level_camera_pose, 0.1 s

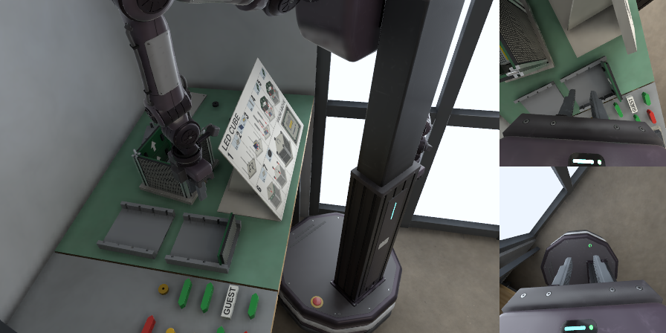R 479 1132 954, 0 100 0, 60 0 -80, 40. L -193 740 635, 0 100 0, 70 0 -71, 28. Base. Camera 1724, -6 72 69, 100 8 0
R620783489500600500560500420040 L452685409500600500570500429028 B500500500

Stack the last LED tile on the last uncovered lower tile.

L461690400500600500588500453028
